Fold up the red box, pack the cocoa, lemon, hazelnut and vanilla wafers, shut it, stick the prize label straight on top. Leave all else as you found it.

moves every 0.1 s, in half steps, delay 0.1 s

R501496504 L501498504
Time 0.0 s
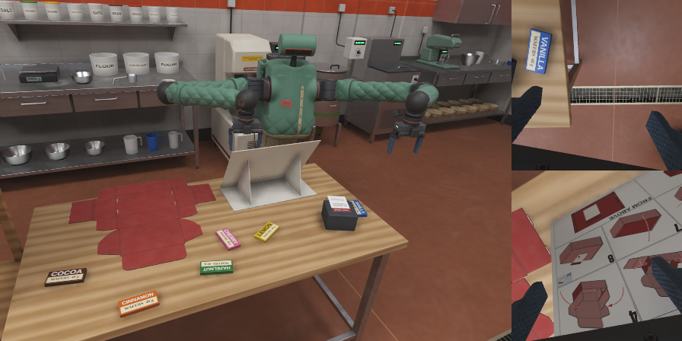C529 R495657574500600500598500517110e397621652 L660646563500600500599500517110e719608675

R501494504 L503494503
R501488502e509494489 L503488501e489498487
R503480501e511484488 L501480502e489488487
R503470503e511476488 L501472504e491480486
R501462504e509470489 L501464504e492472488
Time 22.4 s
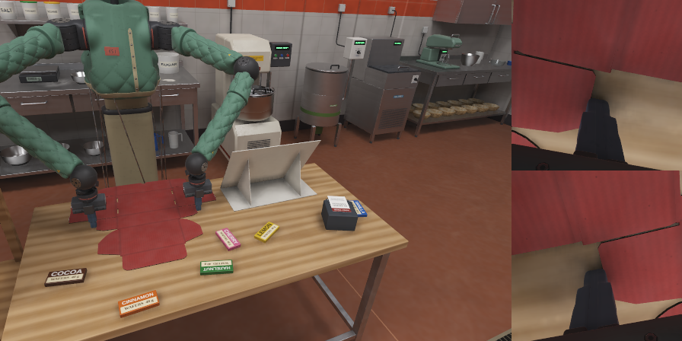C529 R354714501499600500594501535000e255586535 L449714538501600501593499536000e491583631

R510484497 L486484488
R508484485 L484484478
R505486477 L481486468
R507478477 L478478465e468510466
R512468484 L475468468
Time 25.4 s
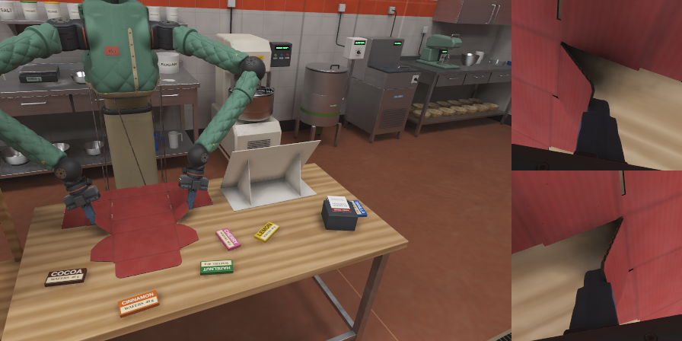C529 R361704497536591481589472534000e237587539 L439705526486591461590528534000e498585641

R544474519505500484500 L455474485493500517500e489510487
R549476522508500479500 L449476485492500521500e488522487
R552490525505500484500 L445490484494500514500e478528476
R556504524 L444506482e466528460
R552524523 L446524484e460534454
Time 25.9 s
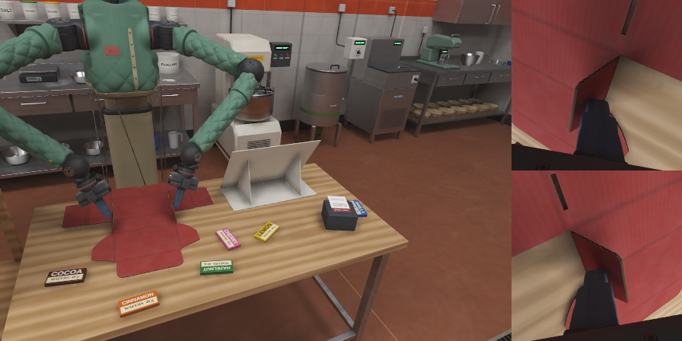C529 R375702502548587485585459533000e242590538 L426702521476587457586540533000e495587638

R542536520 L456536487e462536460
R528534514 L470534491
R516528510 L482528497
R506516506 L490516501
R504500505 L495502504
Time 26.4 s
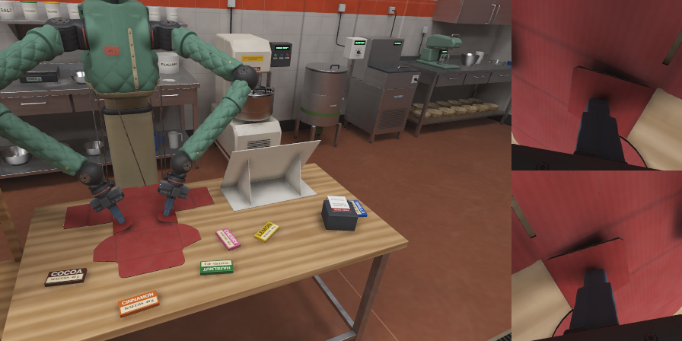C529 R382710504547587485585459533000e249597538 L419710518476587457586540533000e490593633

R504464505498500507500e524478490 L496462501503500495500
R501428504496500514500e520450485 L499426503505500488500
R482410497493500519500e510440486 L516410510507500483500
R457412491492500521500e491434490 L540412521508500479500
R433426488492500521500e480442496 L558428536510500478500e517434507
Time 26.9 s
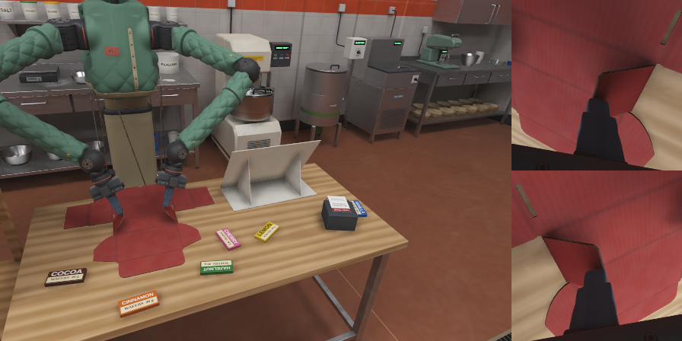C529 R380696504538591481589470534000e249587536 L421696519484590460589531534000e491584632

R419448497497500522500e473456500 L561450554513500481500
R417480531502500520500e468472504 L541480577517502486500
R424508564508498518500e475494506 L513508599519502494500
R425522581512498517500e471500507 L502522611520502496500
R430518583513498515500e477504507 L497518610518502496500
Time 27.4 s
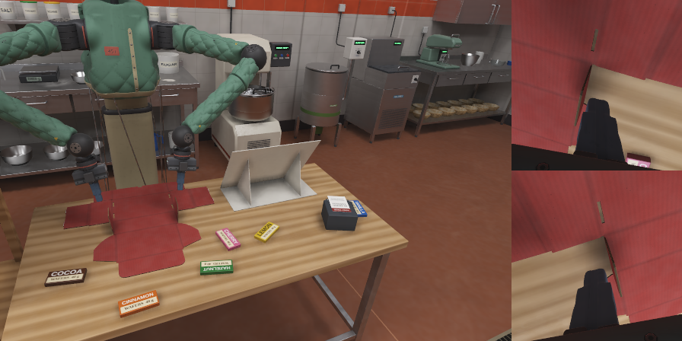C529 R359689511522596483593486535000e238575537 L431689538495596473592514536000e498571640

R426520585511498515500e471506509 L497522614520502496500
R426518585511498515500e473502509 L498516612520502496500
R426520585514500517500e477504507 L498520612520502498500
R429520581514498517500e483510507 L499518608518500498500
R439516572511498513500e482510508 L499516595516500497500
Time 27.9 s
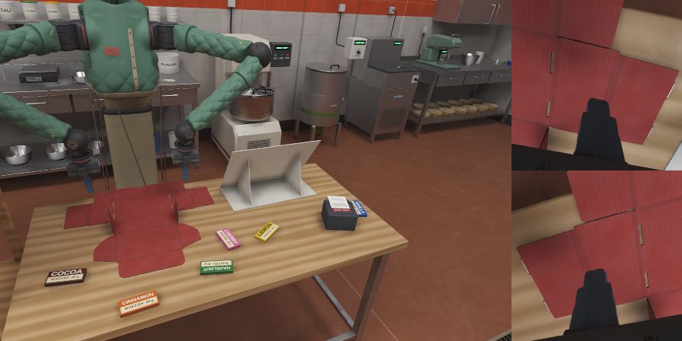C529 R340695533508599494594495535000e227575540 L431695568498599490593505536000e504570649

R448514561508500512500e489506506 L498512578514502498500e511522522
R462510544507500508500e496506501 L499510557512502498500e510534526
R479504528504500505500 L501506535508500499500e505534517
R490500514 L499502517
L498498507
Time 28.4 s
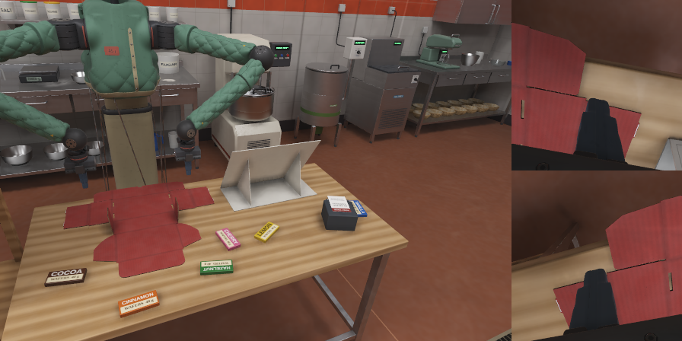C529 R329698545500600500594500535000e222575543 L431698584500600500593500536000e508575658

hold
hold
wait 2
R501524502500498500500 L499526503
R502552499 L497552503
R502564499500498500500 L497564503500498500500
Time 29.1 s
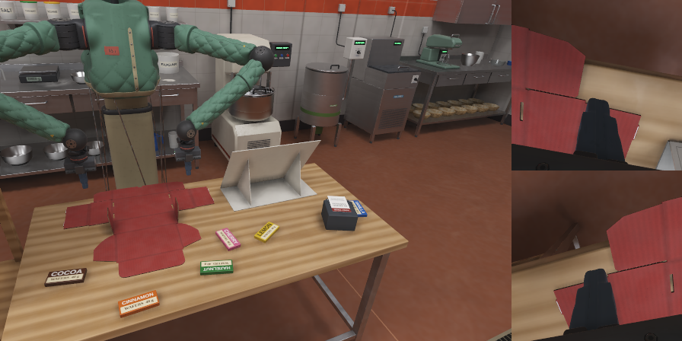C529 R329702545500600500593500536000e224579542 L430702584500600500593500536000e507579657

R502560499500498500500e533536492 L497560503e481538474
R503544503e531526492 L492542502
R508524506 L489524499
R509510508 L489510499
R506504506 L492504501
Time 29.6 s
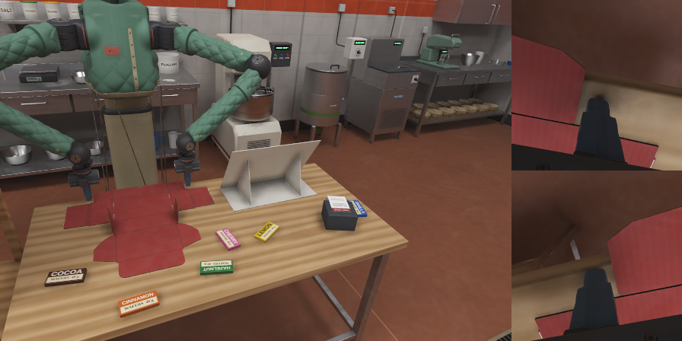C529 R330714545500600500593500537000e228584541 L429714584500600500593500537000e505584653

R511502507 L487502498
R518502509 L482502495
R518500509 L486500496
R513498506 L491498497
R513492506 L489492497498500501500
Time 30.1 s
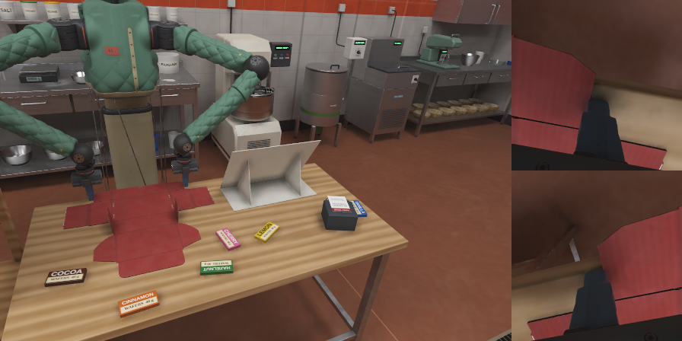C529 R332714546499600500593501537000e230585541 L427714583501600501593499537000e503585651

R513482506 L488482495
R515470508 L484470497
R518462511e513484494 L480462496
R521462512 L477462495
R523466512 L477466493
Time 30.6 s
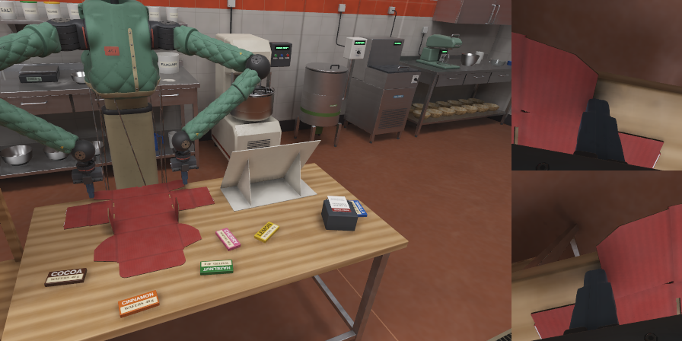C529 R335708547499600499593501537000e231581540 L425708583501600500593499537000e504582651

R516472510 L484472495e493492485
R513478508 L486478496e493490483
R506488504 L491488499
hold
hold
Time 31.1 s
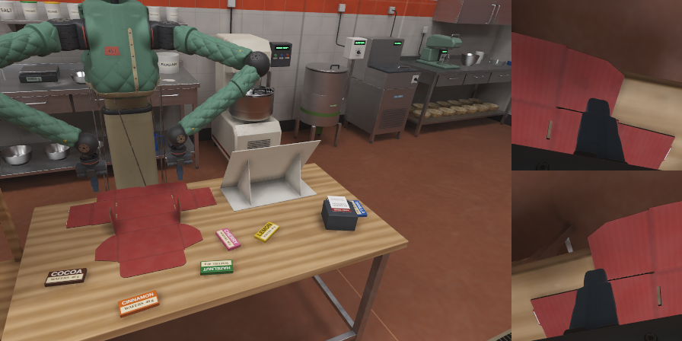C529 R338703548500600500593500537000e232580539 L421703581500600500593500537000e503580649

hold
R474480491 L527482512
R452466482 L549468522
R455468485 L543468522
R471482495 L526480517
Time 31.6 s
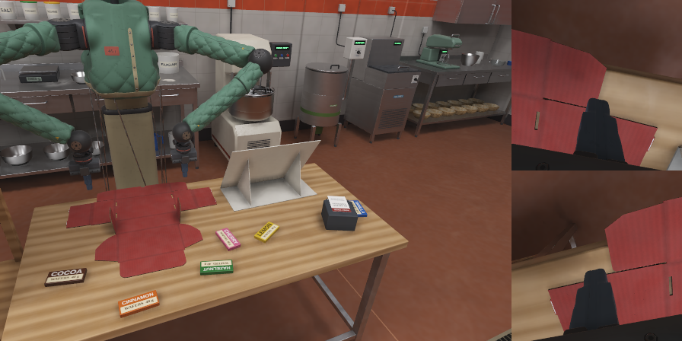C529 R331699545500600500593500537000e223576542 L428699584500600499593500537000e507577657

R486492496 L513492506
hold
hold
hold
R507510508500502500500e524508490 L518510503500502500500e496500495
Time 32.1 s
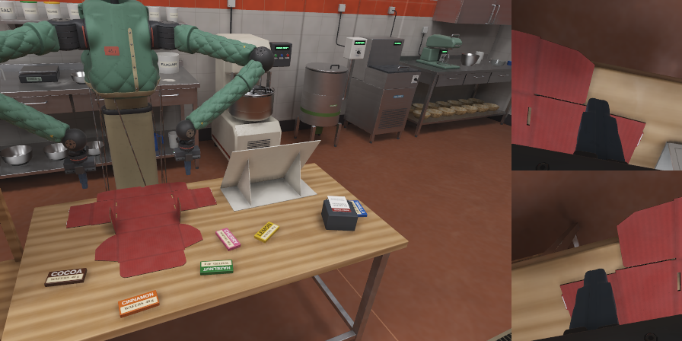C529 R329698544500600500593500537000e222576543 L430698584500600500593500537000e508576658

R515526514500504500500e538520488 L530524503500504500500
R514538512e536526488 L523536501
R508544506 L506542500
R505544503 L496546499
R503542503 L491542499
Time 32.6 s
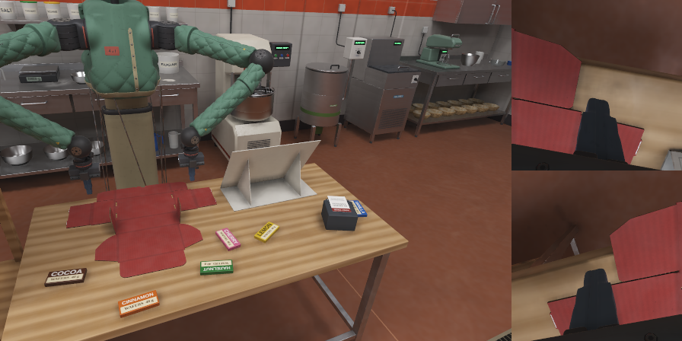C529 R332708546500600500594500535000e228582541 L434708584500600500594500535000e507580657

R504534505 L491532499
R508522506 L489522499
R511510507 L489510499
R508504506 L489504499
R511502507 L487500498e489502478
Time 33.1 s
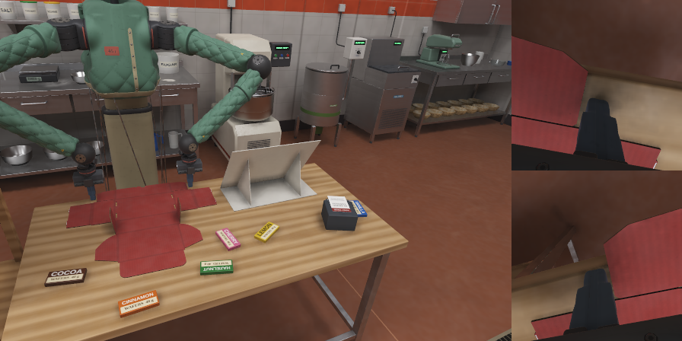C529 R334714547500600500594500535000e231586541 L432714583500600500594500535000e505585655

R517502507 L484500495
R514500506 L486500494
R512498505 L489496497
R513492506e519498494 L489490497
R513482506 L489480497
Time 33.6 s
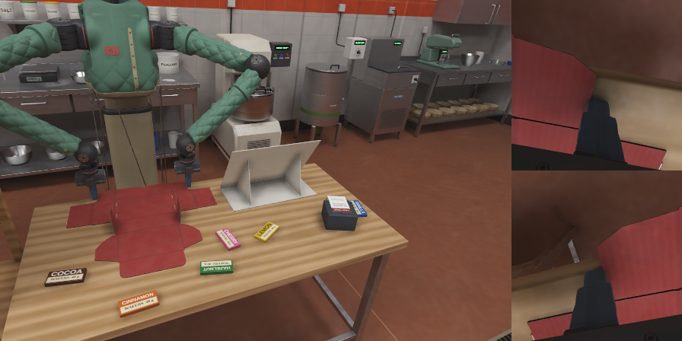C529 R335714548499600500594501535000e233586540 L430714583502600501594498535000e504584652

R515470508 L484470497
R518462511 L480462498
R523462512 L475462495
R525466511 L473466494
R525474513 L473474494e493494483
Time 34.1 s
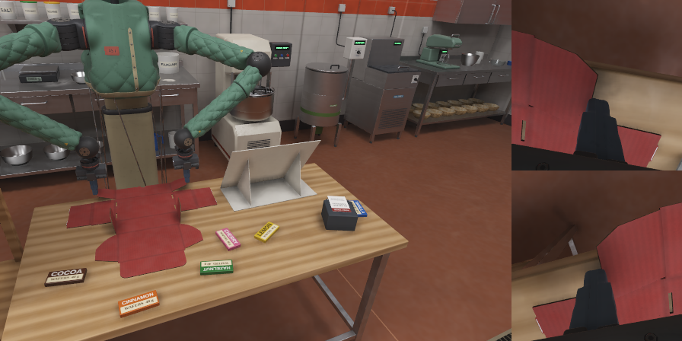C529 R338706548498600499594502535000e233581539 L428705582502600501593498535000e505580652

R525482513 L475484493
R520492510 L480494496
hold
hold
L489506499
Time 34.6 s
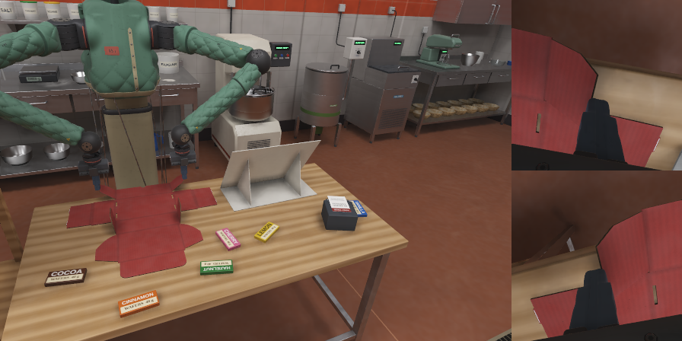C529 R340702549498600499594502535000e234580539 L426702581502600500594498535000e504578651

R506506504503500495500 L492506501498500507500
R484508497506500486500e468508512 L513508508494500514500
R463516489509500474500e427510528 L535516518491500524500
R461532489511500467500 L537534518487500531500
R476544497511500467500 L521544512487500531500
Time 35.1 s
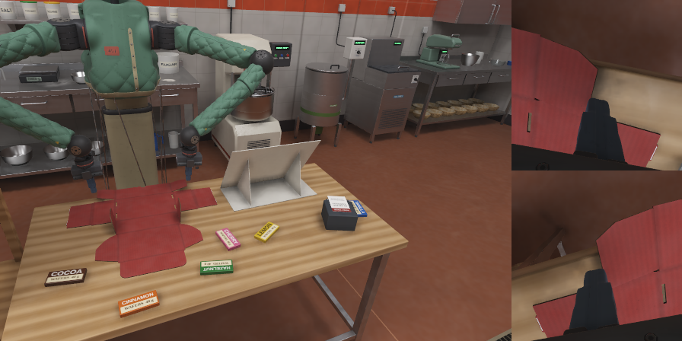C529 R335705547510599504593489535000e226581542 L431705583490599496593511535000e508580659

R494542502509500476500 L502542506491500524500
R510528505506500486500 L486526496494500514500
R521510508 L480510492
R524496509 L477496493499500503500e490504474
R525482511e525498488 L477480495
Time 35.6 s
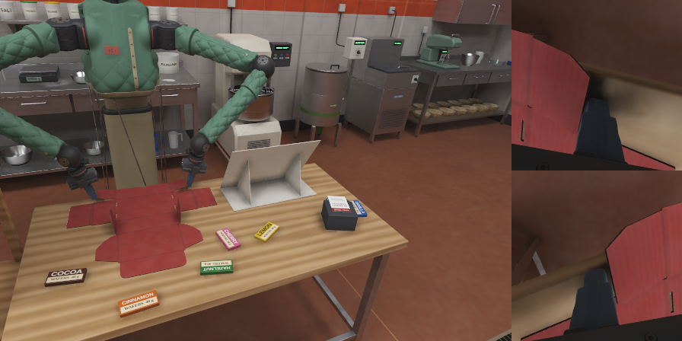C529 R336713548526596510590473534000e217588546 L429713582475596490590527534000e510587668

R523472512e520494489 L475470495
R530468516e525494488 L468468493
R537470518e529498486 L461472489
R544474519503500495500e534504487 L454476487497500505500
R539472517503502491500e518500492 L462472485497500509500
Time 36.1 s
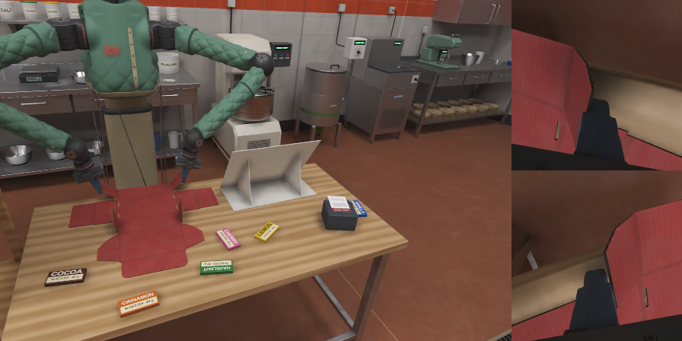C529 R344706551526596510590472534000e222586544 L422705580473596490590529534000e509584663

R542470518505500484500 L457472484495500516500
R549476522508500479500 L448476483492500520500
R554492525505500484500 L443490485494500514500
R554508525e554524485 L442508483e475524454
R551524521 L448526481e470526445
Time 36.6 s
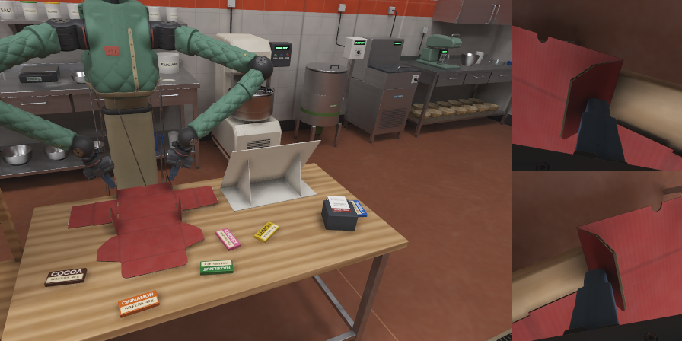C529 R358702556538591514585459532000e227589543 L408702575462591486586540532000e507588659

R542536518 L457534484
R530536514 L470536491
R518526509 L480528496
R506516506 L492516501
R502502506498500501500 L493502504
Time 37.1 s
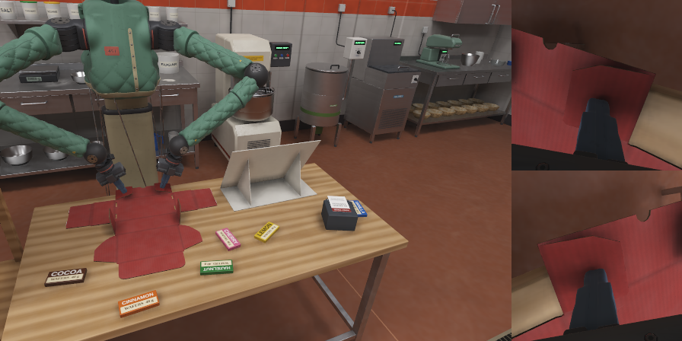C529 R365710558538591514585459532000e235595541 L401710572462591486586540532000e502593652

R501462504496500508500e520478489 L494468502500500494500
R496424501494500514500e520448483 L498432501504500486500
R476406491493500519500e501430485 L515414508507500483500
R451412484492500521510e485432492 L535416516507500481500
R439430482485502519506e479442498 L557426520506500479500
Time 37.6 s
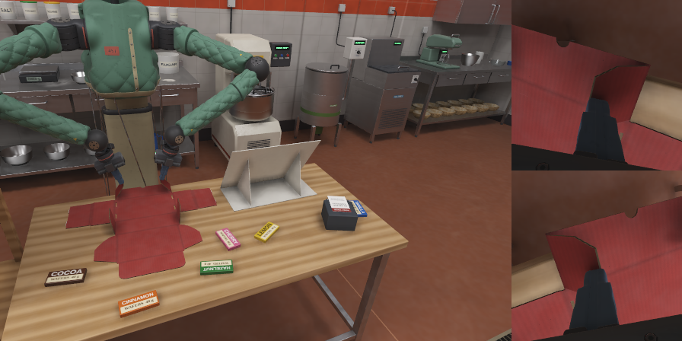C529 R360694556526596509590472534006e234582539 L404695573473596489590529534000e504582651

R443450485478502516504 L568440516505500475512
R467478494471502507500 L555470482494498475500e495466485
R490494501465504501513 L536490442483498474522e481486460
R500504506461504498500 L523502421479498473500e470502445
R502502508461504496507 L521506420477496474510e468508445
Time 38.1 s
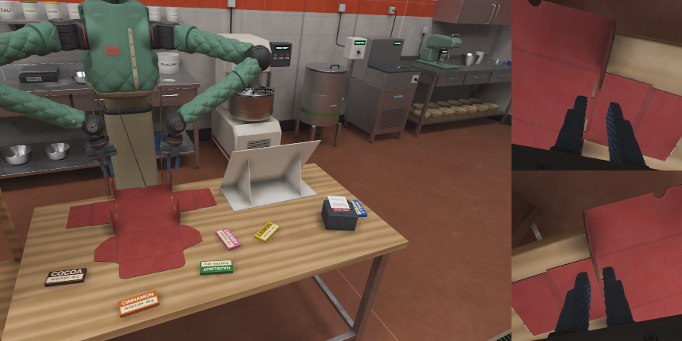C529 R352688555520596481592487536015e231579540 L417688564496598481594511534022e503574648

R503500510460504494500 L521510420475496474500e466516446
R501500510462504493506 L517520429478498476500e467522450
R501496510460504494500 L513536454484498482500e470534459
R503496510461504496504 L505548477491498492500e477542474
R504496511465502496500 L502546493495500497500e481538481
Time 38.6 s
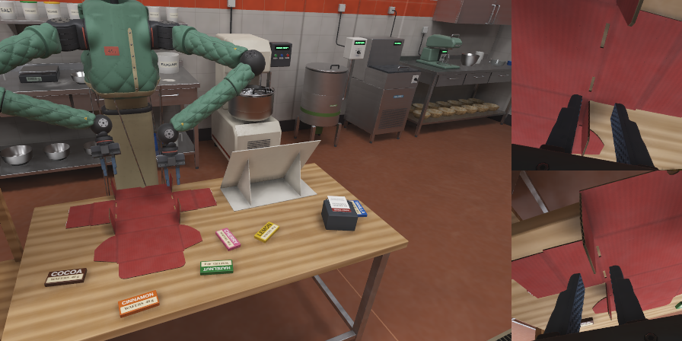C529 R353688557524582448593496536032e236590540 L421696549513593466594500535032e497579638

R504496507469502495500 L500528500497500499503
R502498508478502497500 L501510502
R500496506487502498500
L499498503
R499498503498500501503
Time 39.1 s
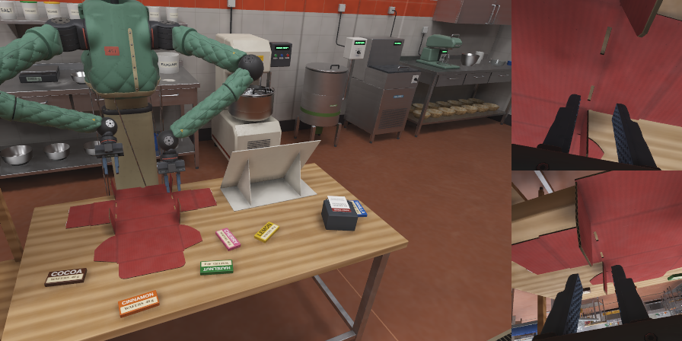C529 R354688558525571434594500535032e240596540 L421700548513593465594500535035e496582637

hold
hold
hold
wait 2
R500528500e509514501 L501502497500502500500
R502558499e516530503 L502508493
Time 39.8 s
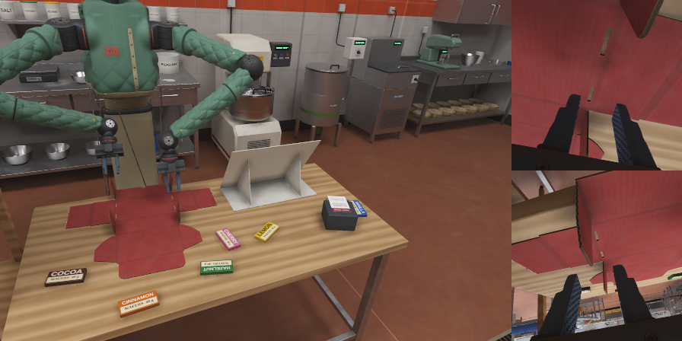C529 R354688558525571434594500535035e241597540 L421700548513593465594500535035e495582637

R501570497e519538507 L501506496
R499568498500502500500e517538507
R500550500e513530506
R499534504e509520503
R499516503
